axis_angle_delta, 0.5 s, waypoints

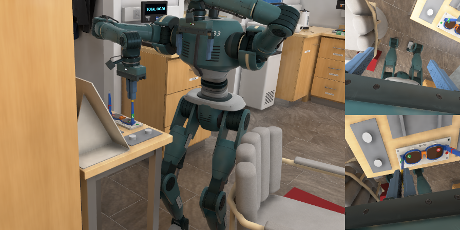R 463 -99 132, -5 0 -100, -15 -99 0, 6. L 353 91 304, 0 0 -100, 0 -100 0, 110. Base. Camera 1508 705 564, -80 -48 -36, -53 85 5

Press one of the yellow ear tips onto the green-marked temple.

right gripper: 1.7
left position: 0.0 0.1 0.0
base: 0.0 0.0 0.0
